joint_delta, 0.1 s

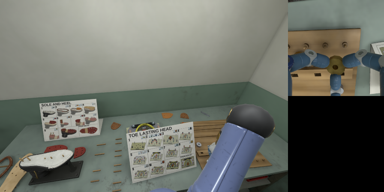R joints 52 36 0 110 0 34 -105, 332 -344 75, 0 0 -100, 60 80 0, 24, tips 0 -20 131, 17 10 131, -18 10 131. Torso joints 583. Base. Camera 27 137 807, 82 -14 -56, -16 -99 0

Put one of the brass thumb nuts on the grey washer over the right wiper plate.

R486500517413488593483485t500505498i493496496m507496496
